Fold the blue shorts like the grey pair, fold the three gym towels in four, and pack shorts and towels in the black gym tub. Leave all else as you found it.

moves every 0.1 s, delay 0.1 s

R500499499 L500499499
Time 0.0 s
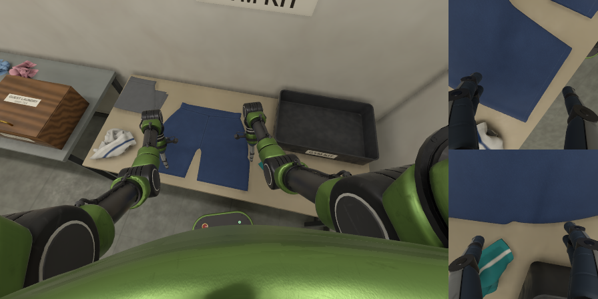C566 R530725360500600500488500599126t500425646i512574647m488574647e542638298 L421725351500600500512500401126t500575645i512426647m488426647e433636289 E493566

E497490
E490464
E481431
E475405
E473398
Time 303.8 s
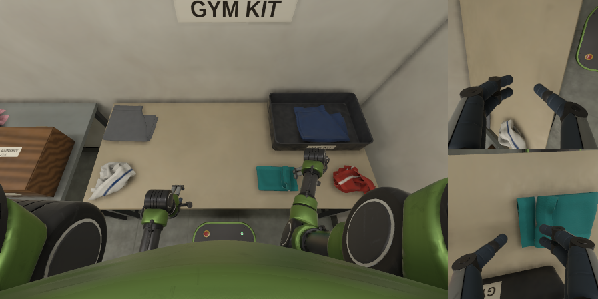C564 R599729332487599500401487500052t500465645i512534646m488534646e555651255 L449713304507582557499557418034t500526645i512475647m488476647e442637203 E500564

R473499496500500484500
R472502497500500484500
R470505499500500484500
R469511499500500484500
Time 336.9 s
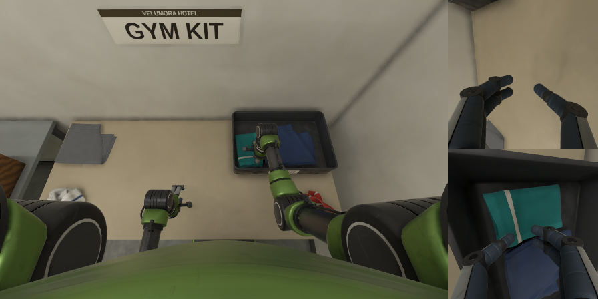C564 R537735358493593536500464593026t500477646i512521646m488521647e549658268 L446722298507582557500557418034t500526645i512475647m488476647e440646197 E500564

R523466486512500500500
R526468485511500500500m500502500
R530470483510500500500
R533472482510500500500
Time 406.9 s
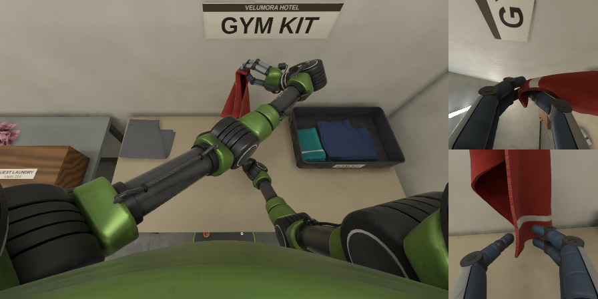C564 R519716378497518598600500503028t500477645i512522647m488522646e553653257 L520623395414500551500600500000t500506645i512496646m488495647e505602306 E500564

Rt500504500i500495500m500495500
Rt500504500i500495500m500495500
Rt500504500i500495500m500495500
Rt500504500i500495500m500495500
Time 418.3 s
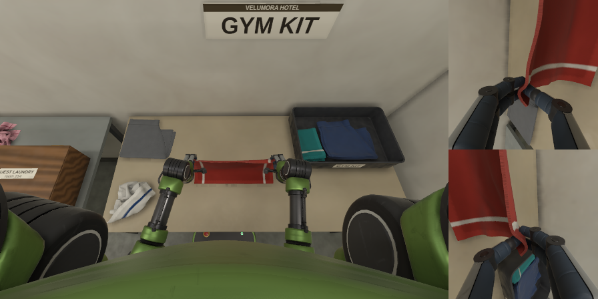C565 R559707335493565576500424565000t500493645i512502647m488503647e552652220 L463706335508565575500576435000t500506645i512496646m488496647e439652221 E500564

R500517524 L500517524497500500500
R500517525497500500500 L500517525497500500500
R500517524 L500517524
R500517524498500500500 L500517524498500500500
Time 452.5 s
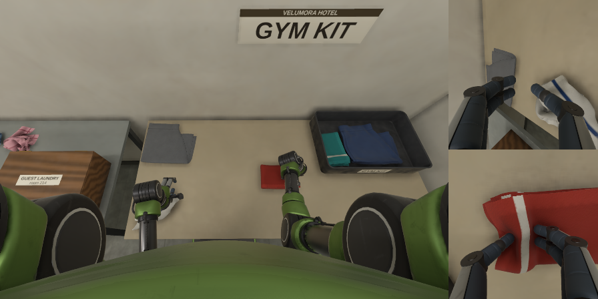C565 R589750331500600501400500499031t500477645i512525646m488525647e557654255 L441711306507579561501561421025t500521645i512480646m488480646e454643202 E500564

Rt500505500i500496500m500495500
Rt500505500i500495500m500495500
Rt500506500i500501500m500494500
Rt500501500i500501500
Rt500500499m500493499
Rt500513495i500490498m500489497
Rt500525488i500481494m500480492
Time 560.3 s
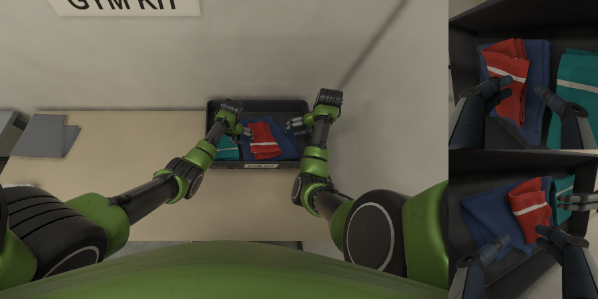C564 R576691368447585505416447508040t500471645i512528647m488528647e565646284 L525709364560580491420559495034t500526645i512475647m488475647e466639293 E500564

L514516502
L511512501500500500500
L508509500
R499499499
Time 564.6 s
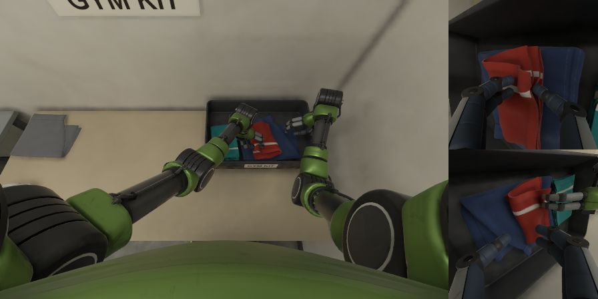C564 R576691368447585505416447508040t500471645i512528647m488528647e565646284 L538714360559580488419559497030t500524645i512477647m488477647e475632297 E500564

L498497498t500496500i500505500m500505500
L498497498t500496500i500505500m500505500
Lt500496500i500505500m500505500
Lt500496500i500505500m500505500
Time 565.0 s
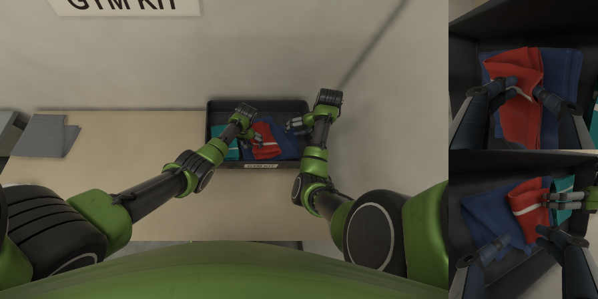C564 R576691368447585505416447508040t500471645i512528647m488528647e565646284 L537713360559580488419559497020t500520645i512483647m488483647e475633296 E500564

Lt500496500i500505500m500505500
Lt500496500i500505500m500505500
Lt500496500i500505500m500505500
Lt500496500i500505500m500505500
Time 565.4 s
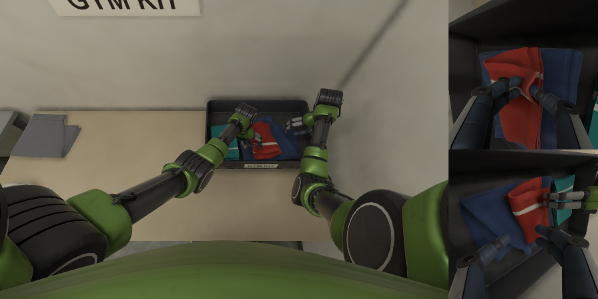C564 R576691368447585505416447508040t500471645i512528647m488528647e565646284 L537713360559580488419559497008t500514645i512489647m488489647e475633296 E500564

Lt500496500i500505500m500505500
Lt500496500i500505500m500505500
Lt500495500i500505500m500505500
Li500506500m500506500
Lt500496498i500504498m500504498
Lt500482492i500515493m500515493
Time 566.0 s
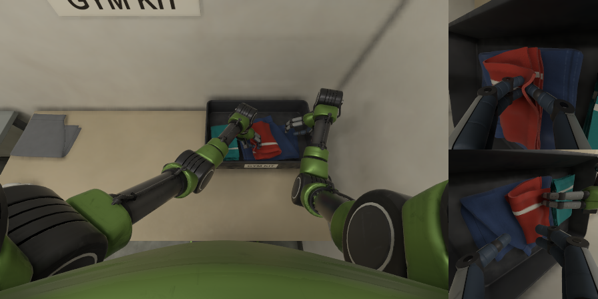C564 R576691368447585505416447508040t500471645i512528647m488528647e565646284 L537713360559580488419559497001t500511646i512493648m488493648e475633296 E500564

Lt500471483i500524487m500523487
Lt500466479i500528484m500527484
hold
hold
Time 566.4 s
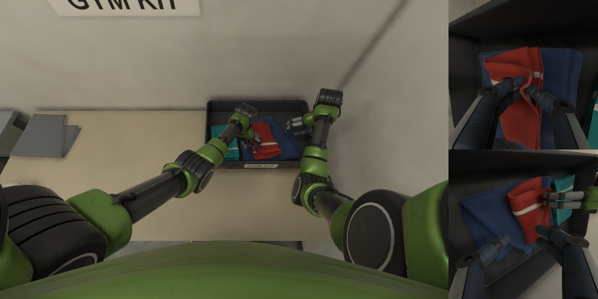C564 R576691368447585505416447508040t500471645i512528647m488528647e565646284 L537713360559580488419559497000t500510646i512494648m488495647e475633296 E500564

L499498498
L499496498500499500500
L500494498
L500492499500499499500
L500491499500499499500
L499491498500498499500
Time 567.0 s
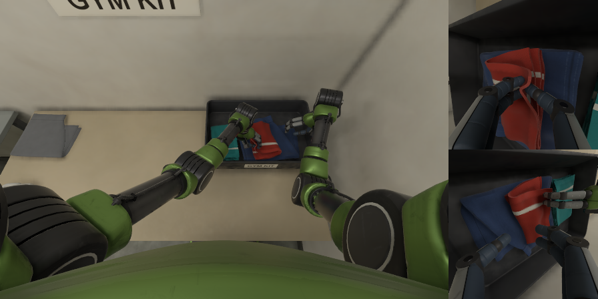C564 R576691368447585505416447508040t500471645i512528647m488528647e565646284 L538712359559580489419559496000t500510646i512494648m488495647e474634296 E500564

L500490497499498499500
L500491497499498499500
L501492497499498499500
L500494497500498499500
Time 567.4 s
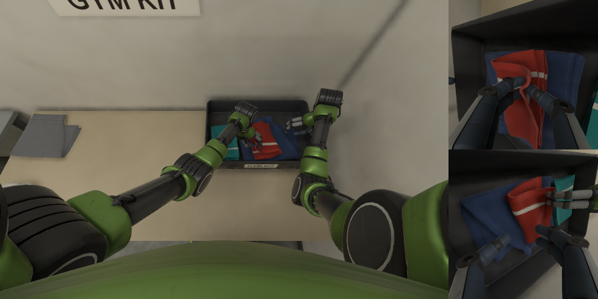C564 R576691368447585505416447508040t500471645i512528647m488528647e565646284 L538709359560579489420560494000t500510646i512494648m488495647e473635294 E500564

L501495497500498499500
L501496496500498499500
L501497495500498499500
L501498494500497499500
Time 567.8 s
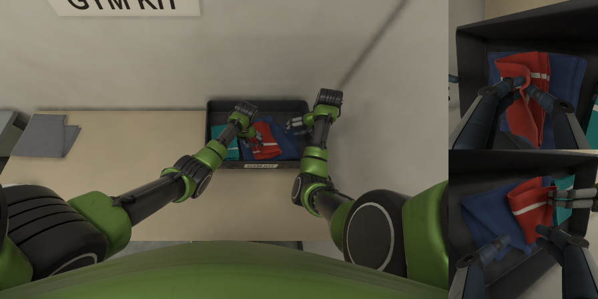C564 R576691368447585505416447508040t500471645i512528647m488528647e565646284 L539707358561579491421560492000t500510646i512494648m488495647e473636293 E500564

L501499493499497499500
L501498492499497499500
L501498491499497499500
L501499490
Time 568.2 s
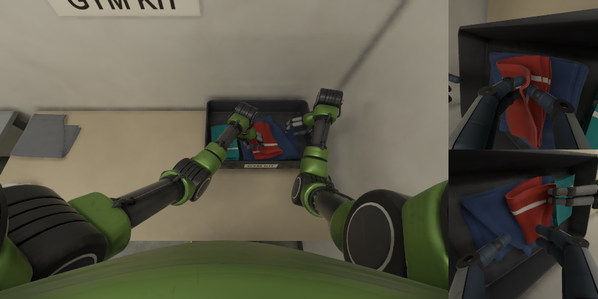C564 R576691368447585505416447508040t500471645i512528647m488528647e565646285 L539707357562578492422561489000t500510646i512494648m488495647e472638291 E500564

L501499490500498499500
L501499491500498499500
L501499492
hold
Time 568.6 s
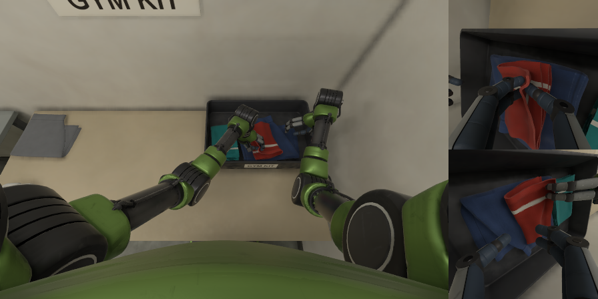C564 R576691368447585505416447508040t500471645i512528647m488528647e565646285 L540706354563578494422562487000t500510646i512494648m488495647e471640288 E500564

L500499496500499500500
hold
hold
hold
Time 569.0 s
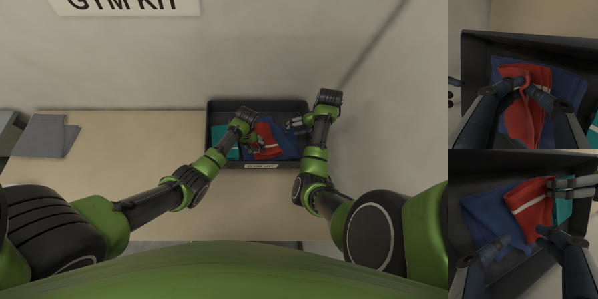C564 R576691368447585505416447508040t500471645i512528647m488528647e565646285 L540706352563578494423562485000t500510646i512494648m488495647e471640287 E500564

L499500499500500499500
L499501499
L498503498500501498500
L498505497499501497500
L498506497499501496500
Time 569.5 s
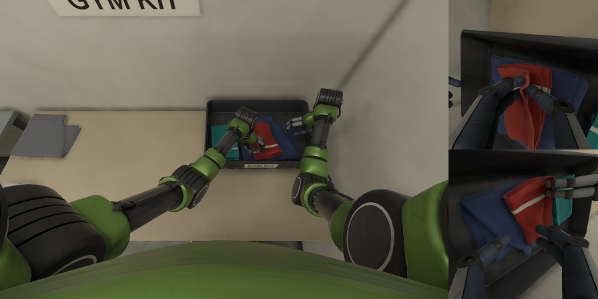C564 R576691368447585505416447508040t500471645i512528647m488528647e565646285 L540707352564577494423562486000t500510646i512494648m488495647e471640287 E500564

L499507497499501496500
L499507497500501496500
L499507496500501497500
L498508497500501498500
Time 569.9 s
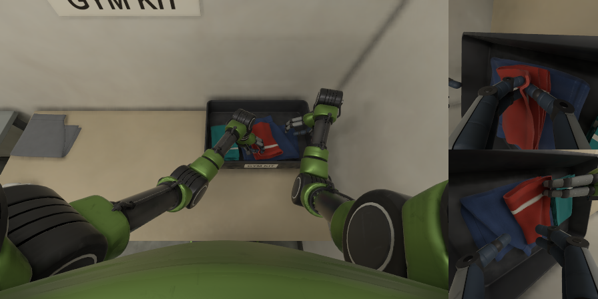C564 R576691368447585505416447508040t500471645i512528647m488528647e565646285 L540709352567574493426565486000t500510646i512494648m488495647e470641287 E500564

L498508497
L498508497
L498508497
L498507497
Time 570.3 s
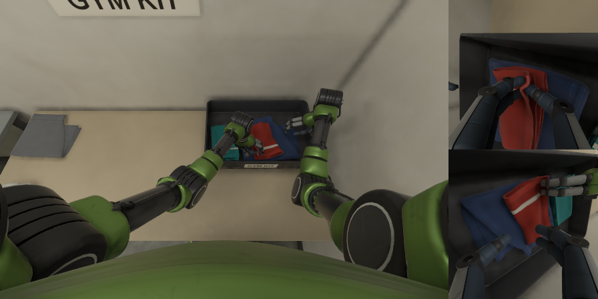C564 R576691368447585505416447508040t500471645i512528647m488528647e565646285 L540712351568573492427567486000t500510646i512494648m488495647e469641287 E500564

L498505497
hold
hold
L499500499
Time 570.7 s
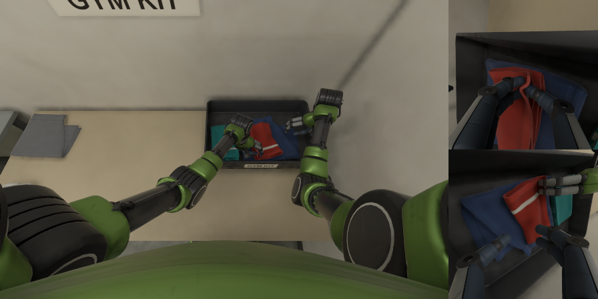C564 R576691368447585505416447508040t500471645i512528647m488528647e565646285 L540715350568573492427567486000t500510646i512494648m488495647e469641287 E500564

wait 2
Lt500468479i500527484m500526485
Lt500477486i500519489m500517490
Lt500495495i500501496m500500496
Lt500508500i500488499m500487500
Lt500511501i500486500m500485500
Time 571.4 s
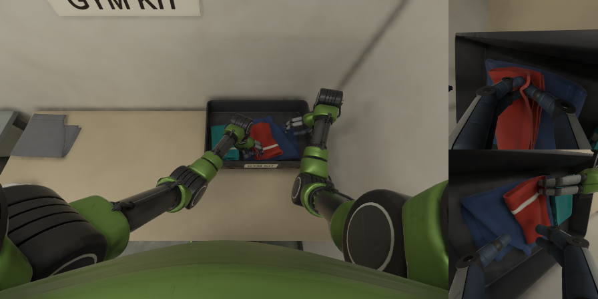C564 R576691368447585505416447508040t500471645i512528647m488528647e565646285 L540715350568573492427567486000t500510644i512493646m488494646e469641287 E500564

Lt500512502i500486501m500485501
Lt500506501i500494501m500493501
Lm500498500
Lt500501500i500501500m500501500
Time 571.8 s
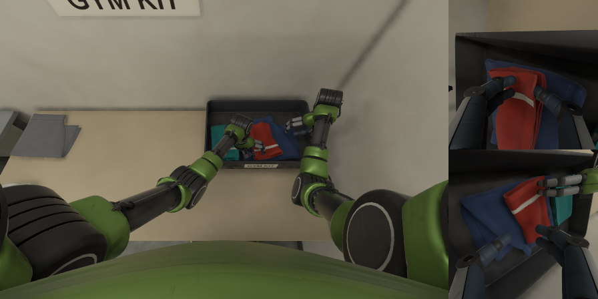C564 R576691368447585505416447508040t500471645i512528647m488528647e565646285 L540715350568573492427567486023t500521645i512480647m488480647e469641287 E500564

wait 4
L497499499
L494499499
L491498498
L488497498t500499500
L485495498500500499500
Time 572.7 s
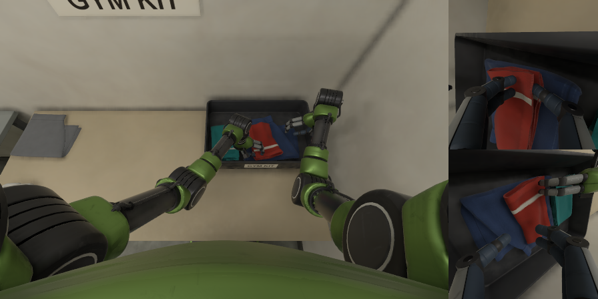C564 R576691368447585505416447508040t500471645i512528647m488528647e565646285 L538715350568573492427567486024t500521645i512480647m488480647e468642286 E500564

L483494499
L482491498
L482488499
L482487498500499501500
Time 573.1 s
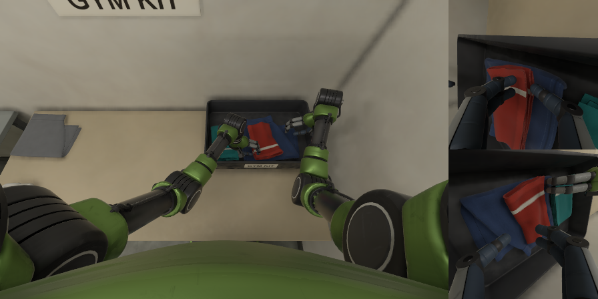C564 R576691368447585505416447508040t500471645i512528647m488528647e565646285 L533713350569572492427567486023t500520645i512480647m488480647e465644284 E500564

L483487498501498501500
L483486498501497501500
L483486498501496501500
L483485499501496502500
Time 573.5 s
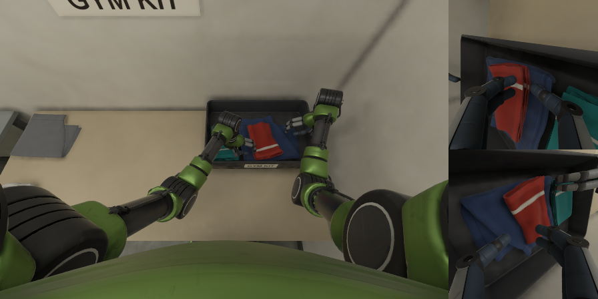C564 R576691368447585505416447508040t500471645i512528647m488528647e565646285 L527708350568573494427567485023t500520645i512480647m488480647e461646280 E500564

L484486498501496502500
L484485498501496502500
L484485498501495502500
L484484498501495502500
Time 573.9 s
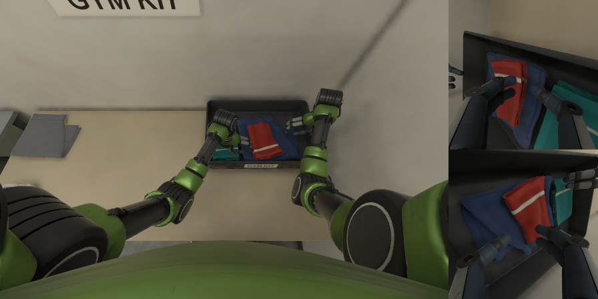C564 R576691368447585505416447508040t500471645i512528647m488528647e565646285 L522703349566575498426565482023t500520645i512480647m488480647e459648277 E500564

L485484498502495502500
L485484498502496502500
L486483498502496502500
L487483498501496501500
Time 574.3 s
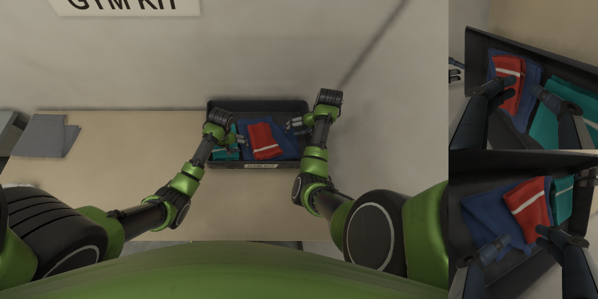C564 R576691368447585505416447508040t500471645i512528647m488528647e565646285 L516698349564577504426563479023t500520645i512480647m488480647e456650273 E500564

L487484498501496501500
L488485498501496501500
L490487499501497502500
L493490499501497501500
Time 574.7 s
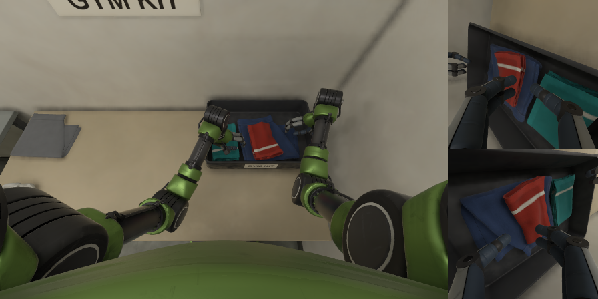C564 R576691368447585505416447508040t500471645i512528647m488528647e565646285 L512693349563577508426563476023t500520645i512480647m488480647e455650271 E500564

L495492499
L497495499500499500500
hold
hold
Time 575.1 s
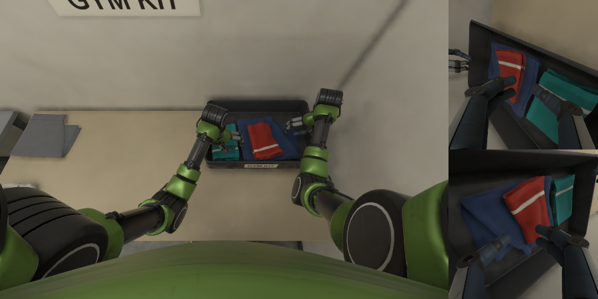C564 R576691368447585505416447508040t500471645i512528647m488528647e565646285 L511690349562578509426562475023t500520645i512480647m488480647e454651270 E500564

hold
R497500501501500498500t500508500i500492500m500491500
R493501504501499497500t500512500i500488500m500488500
R489503507501499495500t500512500i500488500m500488500
R485504510501499493500t500512500i500488500m500489500
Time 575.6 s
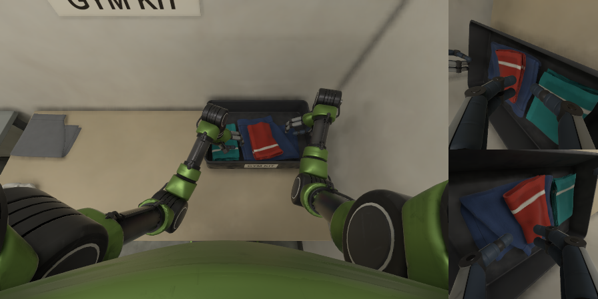C564 R576692369449586506415448508028t500477645i512522647m488522647e565646285 L511690349562578509426562475023t500520645i512480647m488480647e454651271 E500564

R481506513502499491500t500507498i500494498m500494498
R479508515502499490500t500502500i500497500m500497500
R477509516502499489500t500506498i500495498m500494498
R478510516502499488500t500516493i500487495m500487495
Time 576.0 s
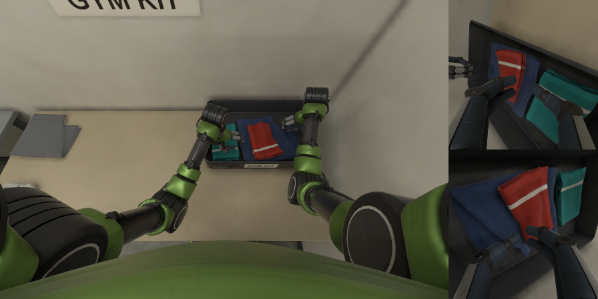C564 R570694373457590506410456506008t500487644i512512646m488512646e561646286 L511690349562578509426562475023t500520645i512480647m488480647e454651271 E500564

R478510516503499488500t500502500i500499500m500498500
R479511515503498488500t500509496i500493497m500493497
R479511515503498489500t500492504i500506503m500506503
R479511514502498489500t500494503i500504502m500505502
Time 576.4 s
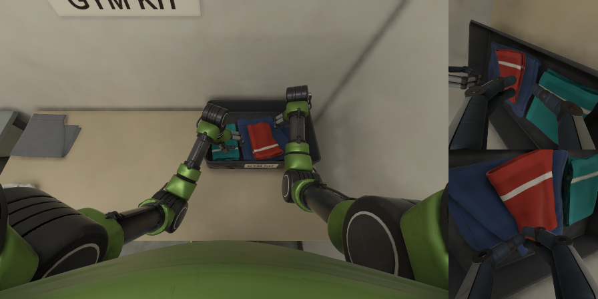C564 R564698379470595508405469504000t500494642i512507644m488506644e557645289 L511690349562578509426562475023t500520645i512480647m488480647e454651270 E500564

R479510515502499489500
R479511515502499488500i500502501
R479511514503499488500
R480512514503499488500
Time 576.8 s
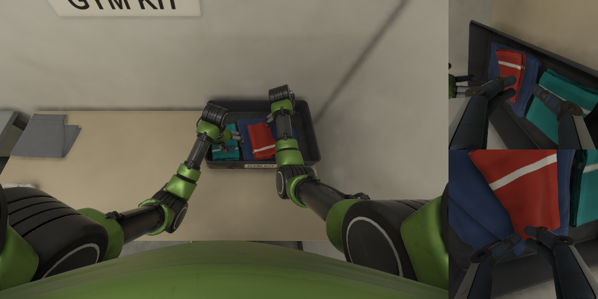C564 R557702384482598510402482501004t500489645i512510646m488510646e552643292 L511690349562578509426562475023t500520645i512480647m488480647e454651271 E500564

R483513511503499489500
R487514510503499489500
R492516506502499492500
R496517504501499495500
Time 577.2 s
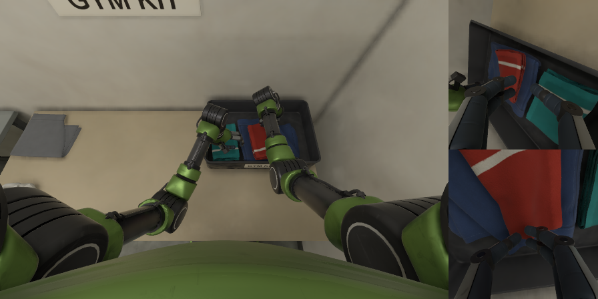C564 R552706389494599513400494500005t500489645i512510646m488511646e547641296 L511690349562578509426562475023t500520645i512480647m488480647e454651270 E500564

R499515502
R500512500
R500507499
hold
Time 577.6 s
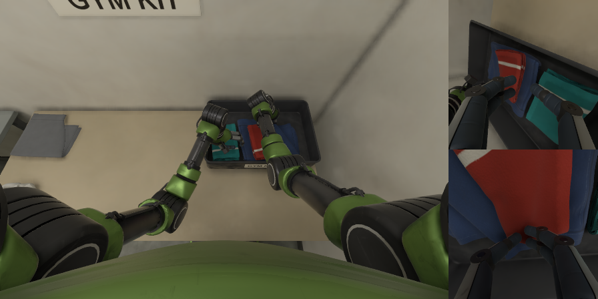C564 R550712390500599514400500499005t500489645i512510646m488511646e546639298 L511690349562578509426562475023t500520645i512480647m488480647e454651270 E500564

hold
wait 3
R500499500
hold
hold
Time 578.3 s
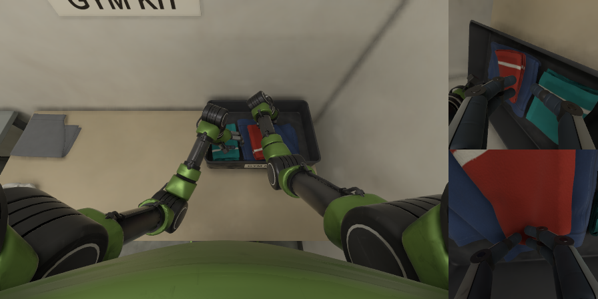C564 R550713390500599514400500499005t500489645i512510646m488511646e546639299 L511690349562578509426562475023t500520645i512480647m488480647e454651270 E500564

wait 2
R500501499
R500503498
R500505498
R500506498
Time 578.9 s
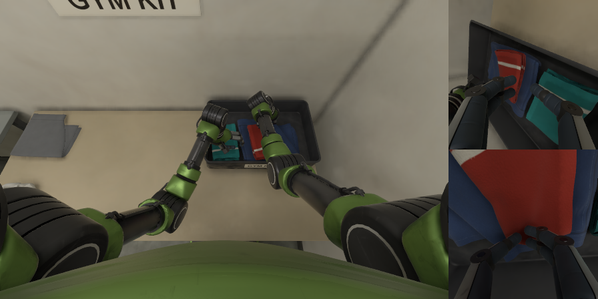C564 R550714390500599514400500499005t500489645i512510646m488511646e545639299 L511690349562578509426562475023t500520645i512480647m488480647e454651270 E500564

R500506499
R500506499
R500506499
R500506499501501500500
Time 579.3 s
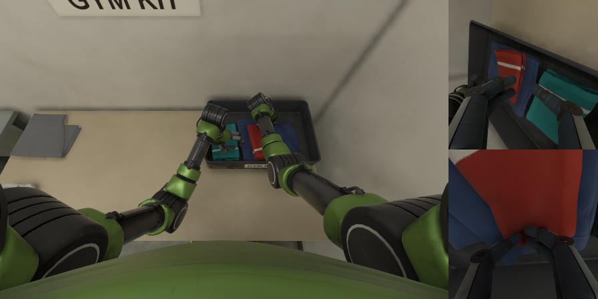C564 R550716390500599514400500499005t500489645i512510646m488511646e545638300 L511690349562578509426562475023t500520645i512480647m488480647e454651270 E500564

R500504499i500501501
hold
hold
Ri500502501
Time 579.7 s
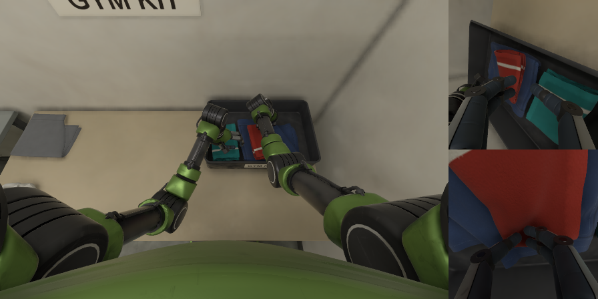C564 R551718391500599515400500500004t500489645i512510646m488511646e545638300 L511690349562578509426562475023t500520645i512480647m488480647e454651271 E500564

Rt500499501
Rm500500501
Ri500503501
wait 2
R500499499 L500498499
R500494499t500499500e499491503 L500492499e500492501
R500486498i500503501m500501500e499482503 L500484499e500484501
R499476498e499474503 L500475499e500476501
